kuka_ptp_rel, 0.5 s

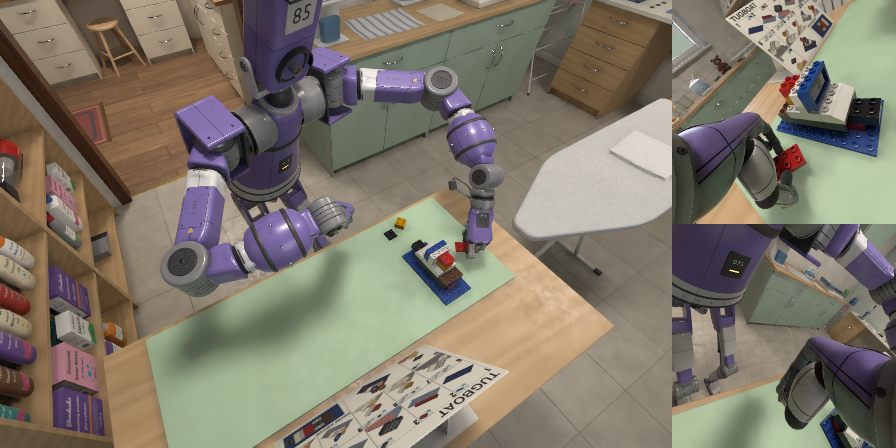R joints 98 49 -75 123 110 -72 -48, 331 -59 1001, 0 0 -100, -46 89 0, 0, tips 22 44 81, 17 48 125, 6 43 74, -10 40 66. L joints 117 45 -118 75 125 -34 -41, 602 209 905, 0 0 -100, -63 77 0, 16, tips 18 -25 107, 18 -67 108, 6 -45 63, -10 -43 56. Torso joints 451. Base. Camera 733 -429 1729, -45 42 -79, 71 71 -3

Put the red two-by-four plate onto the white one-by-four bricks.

R: PTP_REL {A1 -0.12, A2 -0.03, A3 -0.08, A4 -0.13, A5 -0.04, A6 0.03, A7 -0.13}
L: PTP_REL {A1 16.95, A2 -1.13, A3 -6.79, A4 20.54, A5 -36.31, A6 -0.65, A7 63.28}
L: GRIP(0.6)
